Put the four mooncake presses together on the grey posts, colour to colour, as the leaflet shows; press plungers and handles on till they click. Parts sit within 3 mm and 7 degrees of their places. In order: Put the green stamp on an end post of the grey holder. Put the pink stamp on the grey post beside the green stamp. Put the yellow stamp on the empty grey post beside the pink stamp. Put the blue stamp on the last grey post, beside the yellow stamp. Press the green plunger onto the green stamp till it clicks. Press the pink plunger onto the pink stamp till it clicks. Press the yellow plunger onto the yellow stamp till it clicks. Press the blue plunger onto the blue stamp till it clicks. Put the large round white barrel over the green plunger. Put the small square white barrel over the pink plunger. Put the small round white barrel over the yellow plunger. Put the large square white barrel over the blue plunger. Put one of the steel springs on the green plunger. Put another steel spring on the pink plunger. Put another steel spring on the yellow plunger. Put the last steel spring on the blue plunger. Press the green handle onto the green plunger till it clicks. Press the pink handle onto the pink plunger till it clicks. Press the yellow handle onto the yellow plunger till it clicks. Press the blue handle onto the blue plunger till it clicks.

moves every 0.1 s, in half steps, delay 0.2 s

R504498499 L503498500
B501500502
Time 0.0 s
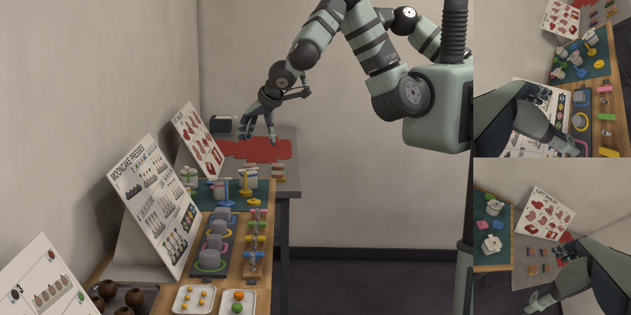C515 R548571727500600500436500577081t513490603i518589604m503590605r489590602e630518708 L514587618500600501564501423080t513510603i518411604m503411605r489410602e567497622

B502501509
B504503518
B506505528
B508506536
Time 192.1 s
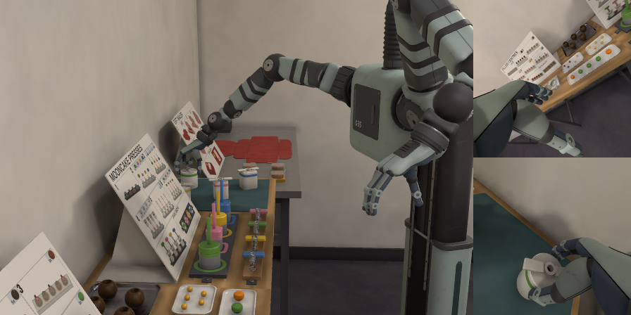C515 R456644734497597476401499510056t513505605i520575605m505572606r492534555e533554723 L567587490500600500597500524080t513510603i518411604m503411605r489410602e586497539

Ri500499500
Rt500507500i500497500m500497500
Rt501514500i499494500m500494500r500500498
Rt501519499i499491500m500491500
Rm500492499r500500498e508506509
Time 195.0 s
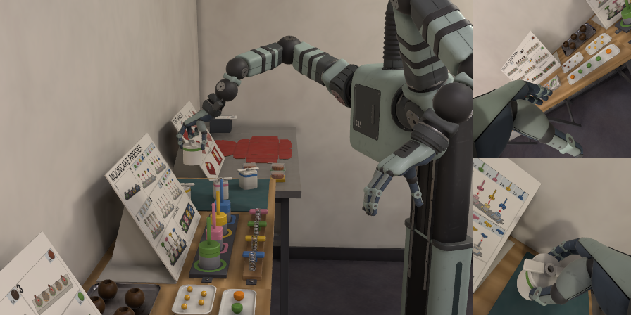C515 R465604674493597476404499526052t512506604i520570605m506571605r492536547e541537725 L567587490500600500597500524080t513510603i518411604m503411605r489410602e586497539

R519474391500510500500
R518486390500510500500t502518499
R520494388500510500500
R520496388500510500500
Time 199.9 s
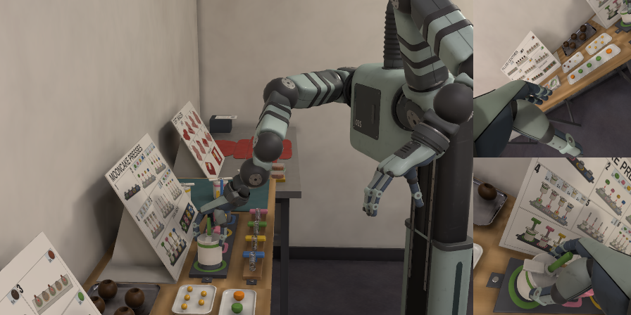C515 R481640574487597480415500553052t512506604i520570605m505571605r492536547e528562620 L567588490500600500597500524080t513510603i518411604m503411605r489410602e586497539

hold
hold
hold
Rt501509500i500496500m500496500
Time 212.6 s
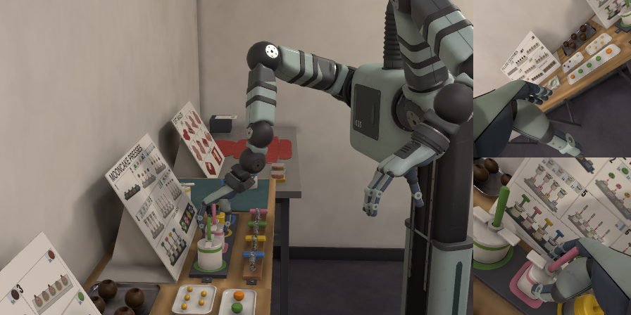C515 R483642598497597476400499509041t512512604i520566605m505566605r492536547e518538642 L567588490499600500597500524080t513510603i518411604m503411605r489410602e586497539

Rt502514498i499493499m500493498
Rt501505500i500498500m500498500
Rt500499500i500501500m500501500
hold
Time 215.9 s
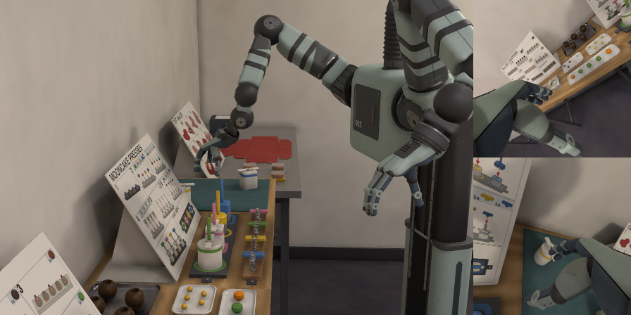C515 R469628678482597483430500572069t512498604i520580605m505580605r492534555e524525693 L567587490499600500597500524080t513510603i518411604m503411605r489410602e586497539

R437528552500520500500
R450524543501518502500
R464518529501512502500
R477512519498508501500
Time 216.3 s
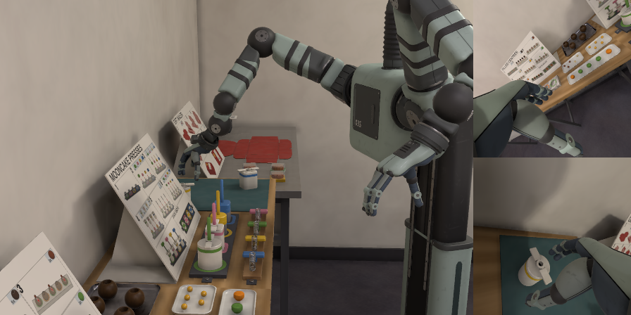C515 R457633688480597485441500580069t512498604i520580605m505580605r492534555e519533693 L567587490500600500597500524080t513510603i518411604m503411605r489410602e586497539

R489506509
R498500504
R501498502
hold
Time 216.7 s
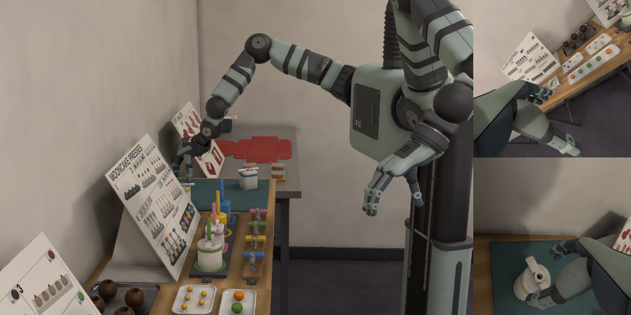C515 R454635690479597485443500583069t512498604i520580605m505580605r492534555e518536692 L567587490499600500597500524080t513510603i518411604m503411605r489410602e586497539

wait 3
R502500499
hold
hold
R503498500
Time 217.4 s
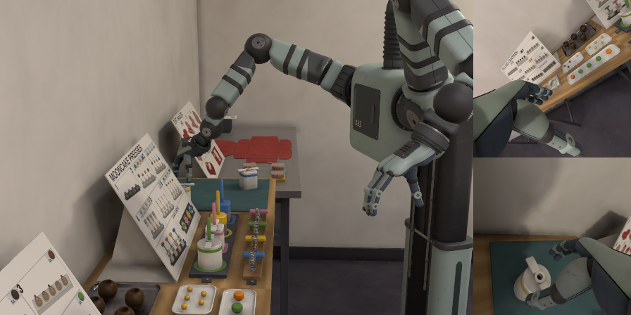C515 R454635690479597486443500582069t512498604i520580605m505580605r492534555e517536692 L567587490499600500597500524080t513510603i518411604m503411605r489410602e586497539

hold
R503504500
R503514500
R501526502503498500500
R501534502
R503532500
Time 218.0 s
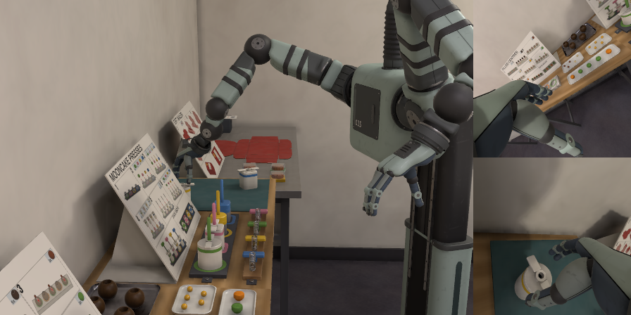C515 R454638690479597486443500582069t512498604i520580605m505580605r492534555e516538691 L567587490499600500597500524080t513510603i518411604m503411605r489410602e586497539

R503524500
R504514502
R503506503
hold
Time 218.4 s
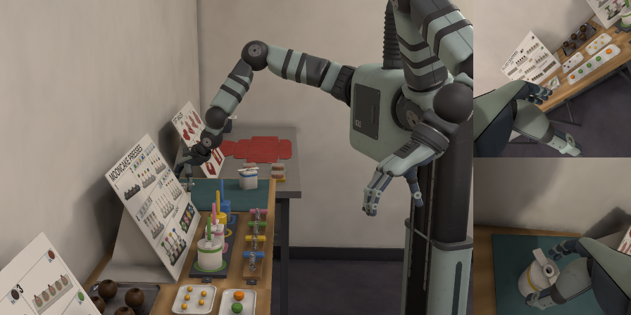C515 R454643690480597487443499582069t512498604i520580605m505580605r492534555e515542690 L567587490500600500597500524080t513510603i518411604m503411605r489410602e586497539

hold
Rt500504500i500497500m500496500
Rt500506500i500496500m500495500
Ri500496500m500495500
Rt500505500i500496500m500495500
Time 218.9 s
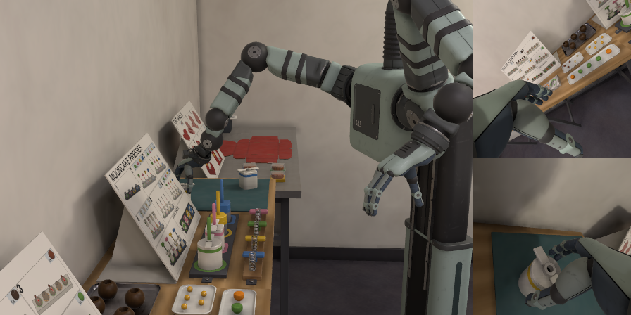C515 R454644690479597487443499582065t512500604i520578605m505578605r492534555e515542690 L567587490499600500597500524080t513510603i518411604m503411605r489410602e586497539

Rt500505500i500496500m500495500
Rt500505500i500496500m500495500
Rt500505500i500495500m500495500
Rt500505500i500495500m500495500
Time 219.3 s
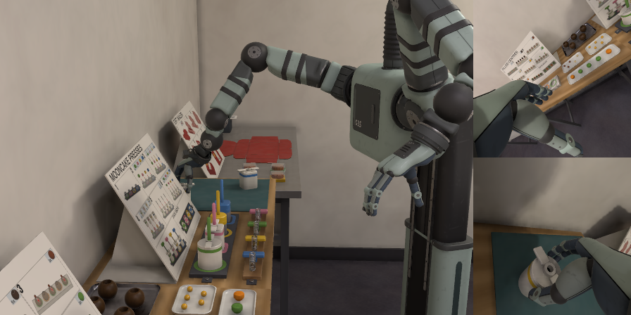C515 R454644690479597487443499582053t512507604i520573605m505572605r492534555e515542690 L567587490499600500597500524080t513510603i518411604m503411605r489410602e586497539

Rt501500500i500495500m500495500
Rt500499500i500495500m500501500
Rt500507500i499498500m500498500
Rt501515499i499497500m500495499r500500498
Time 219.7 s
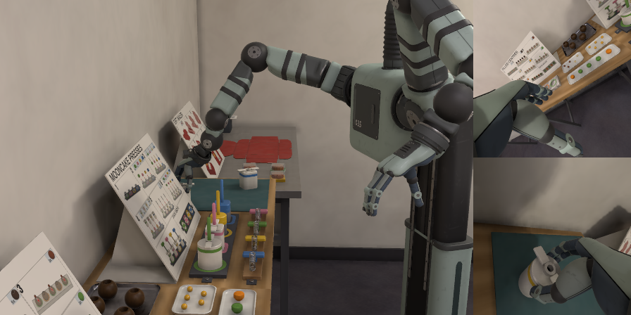C515 R454644690479597487443499582048t513507604i520568605m505568606r492534555e515542690 L567587490499600500597500524080t513510603i518411604m503411605r489410602e586497539

Rt501521497i499494499m500491498
Rt501518497i499492499r500500498
R504490499t501518498i499490499m500490498r500500498
R509474498500498500500r500500498
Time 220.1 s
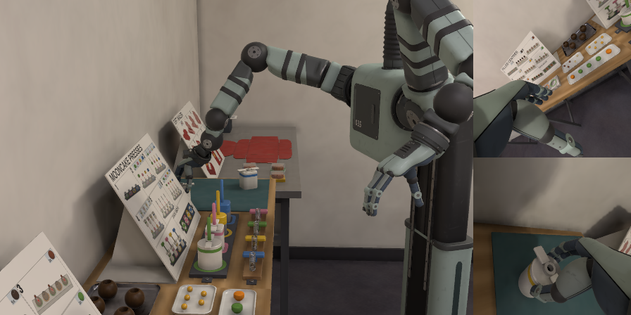C515 R454644690479597487443499582045t513511604i520568605m505568605r492534553e515542690 L567587490499600500597500524080t513510603i518411604m503411605r489410602e586497539

R521452491498490501500r500500498
R539436484500482500500
R557428474500474500500t501519497i500491499r500500498
R571428470500468500500
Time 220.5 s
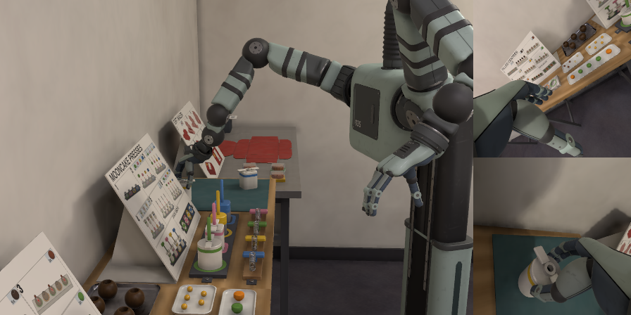C515 R458636688480597485437499578045t512510605i520568605m505567605r492534551e519534693 L567587490500600500597500524080t513510603i518411604m503411605r489410602e586497539

R579432464500462500500
R581436460500460500500r500501498
R580438458499460498500e569456547
R577440455499462498500e570464544
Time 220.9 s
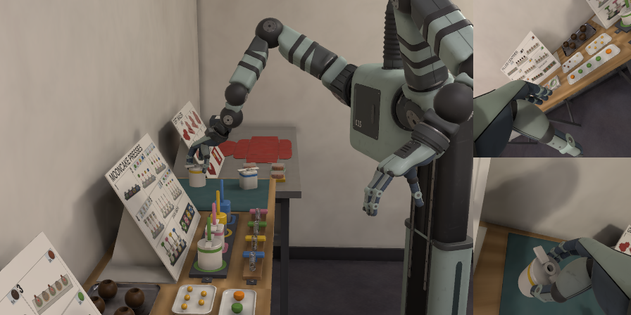C515 R471623682484597481422499562045t512510605i521568605m505567605r492534549e531520702 L567587490499600500597500524080t513510603i518411604m503411605r489410602e586497539

R571442447500462500500e563468533
R562444439500460500500r500501499e552470517
R545448429499460498500e538472502
R528450420499462498500e522474489
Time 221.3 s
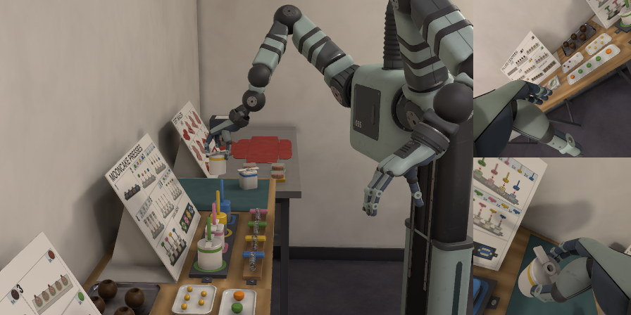C515 R487611672489597478408499538045t512510605i521568605m505567605r492535548e545513710 L567587490499600500597500524080t513510603i518411604m503411605r489410602e586497539

R511460416500462500500
R499472413500460500500
R489488414500460500500
R483498413499460498500
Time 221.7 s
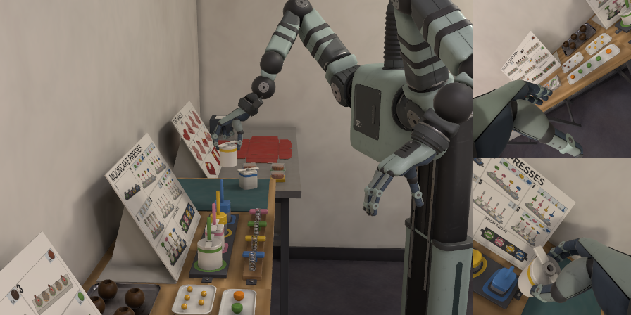C515 R492602655496597476401499511045t512510605i521568605m505567605r492536547e546509706 L567587490499600500597500524080t513510603i518411604m503411605r489410602e586497539

R479508414499462498500
R480512418500464500500
R482518427498466501500
R485522437498472501500
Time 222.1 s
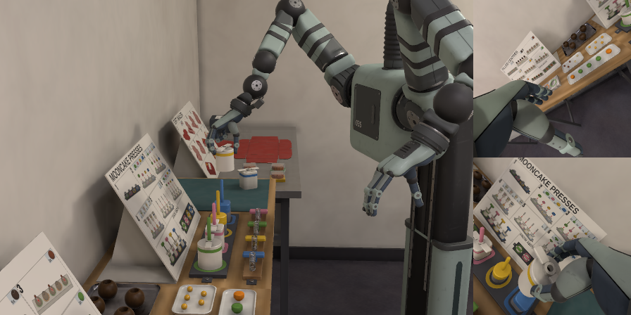C515 R488602637504597476401500483045t512510605i521568605m505567605r492536547e537510697 L567587490500600500597500524080t513510603i518411604m503411605r489410602e586497539

R489524455498480501500
R494522471498486501500
R497518484500492500500
R501508494500496500500
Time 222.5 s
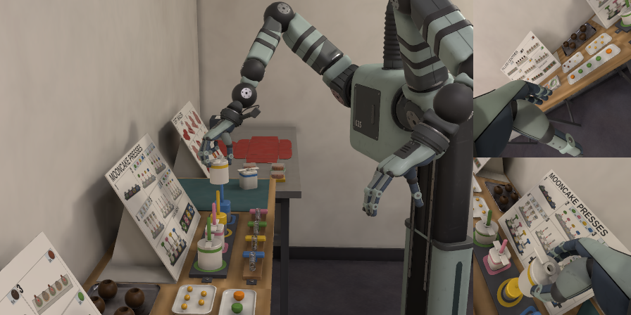C515 R485607624508597477407499464045t512510605i521568605m505567605r492536547e530515691 L567588490500600500597500524080t513510603i518411604m503411605r489410602e586497539

hold
hold
hold
hold
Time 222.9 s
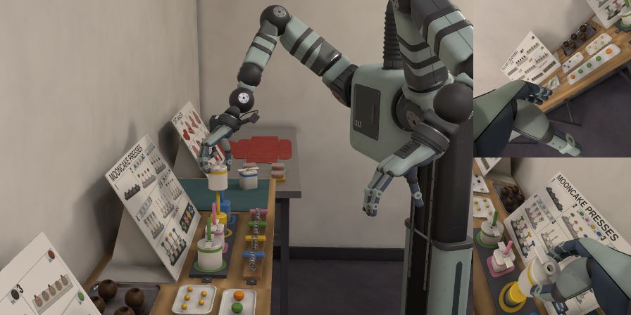C515 R485608623508597477407499463045t512510605i521568605m505567605r492536547e529515690 L567587490499600500597500524080t513510603i518411604m503411605r489410602e586497539

hold
R501498504
hold
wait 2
R501510502
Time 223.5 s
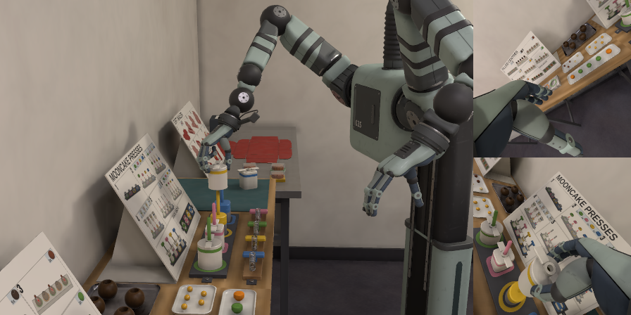C515 R485608623508597477407499463045t512510605i521568605m505567605r492536547e529515690 L567587490499600500597500524080t513510603i518411604m503411605r489410602e586497539

R501524502501500502500
R501542502
R501554502501500502500
R501558502
R503554503
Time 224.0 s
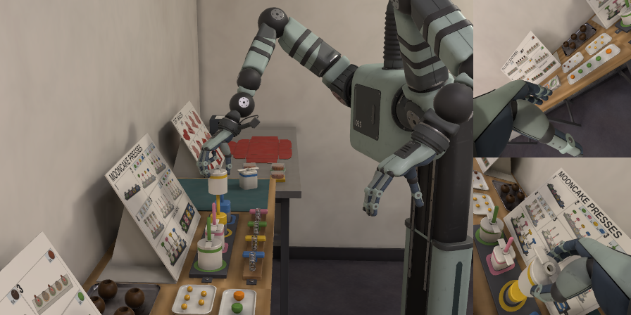C515 R484615623508597478407499463045t512510605i521568605m505567605r492536547e525520688 L567587490499600500597500524080t513510603i518411604m503411605r489410602e586497539

R504544502
R504530502
R501524502
R501522502
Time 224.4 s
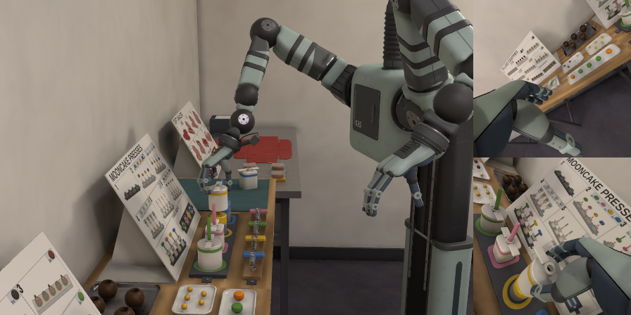C515 R484625623508597478407499463045t512510605i521568605m505567605r492536547e521526686 L567587490500600500597500524080t513510603i518411604m503411605r489410602e586497539

R501524502
R501526502
R501530502
R501532502e486530499
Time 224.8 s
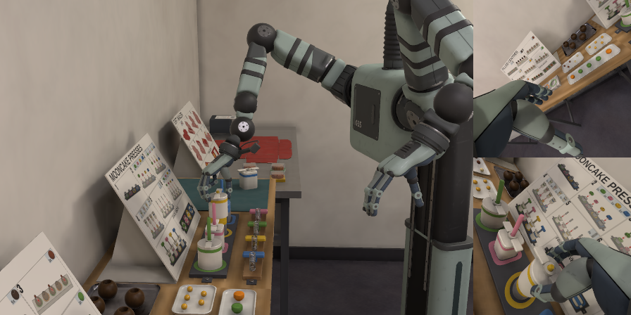C515 R484630623508597478407499463045t512510605i521568605m505567605r492536547e518530685 L567587490499600500597500524080t513510603i518411604m503411605r489410602e586497539

R503532500
R503532503
R503528503
R501522502
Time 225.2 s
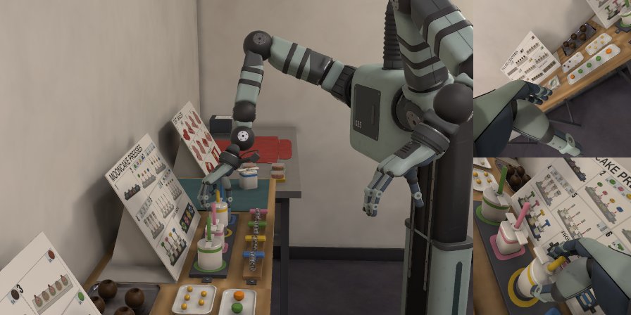C515 R484637623508597478407499463045t512510605i521568605m505567605r492536547e516535684 L567588490499600500597500524080t513510603i518411604m503411605r489410602e586497539

R503514500
R501508502
R501504502
hold
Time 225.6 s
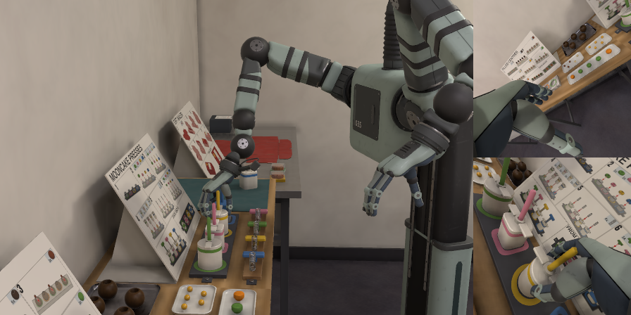C515 R484642623508597478407499463045t512510605i521568605m505567605r492536547e514538683 L567587490499600500597500524080t513510603i518411604m503411605r489410602e586497539

hold
Rt501510499i499496500m500495499
Rt500499500i500499500m500499500
Ri500501500m500501500
hold
Rt499500500i500501500m500501500
Rt500499500i500501500m500501500
Rt500496500i500505500m500506500
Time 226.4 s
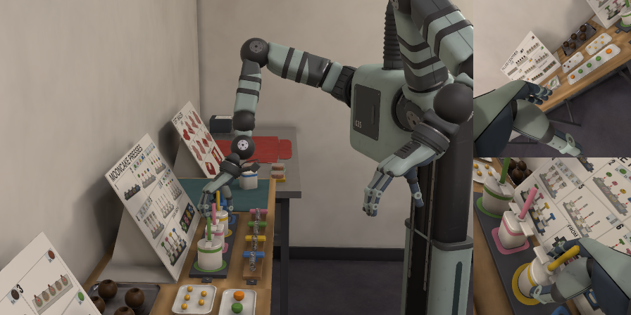C515 R484642623507597478407499463050t512507605i521570606m506570606r492536547e514539683 L567588490499600500597500524080t513510603i518411604m503411605r489410602e586497539

Rt500493500i500508500m500508500r500499504
R501498502i499507500m500508500
Rm500504500r500499504
Rr500499504
Rt501499500r500499504
